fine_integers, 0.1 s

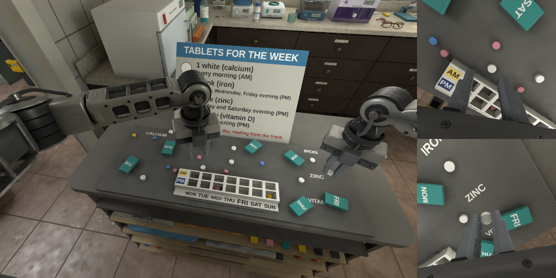R 458 -254 83, 0 -1 -100, -41 -91 0, 15. L 450 107 83, 0 0 -100, 41 -91 0, 34. Base. Camera 118 15 509, 67 13 -73, 18 -98 0
45819,-25410,8288,30676,-6549,55,1472,45000,10750,8264,30692,6615,-33,3372,0,0,0

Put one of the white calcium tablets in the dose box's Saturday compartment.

44446,-20237,8325,30694,-6558,21,981,48673,14557,8317,30700,6613,-6,3372,0,0,3
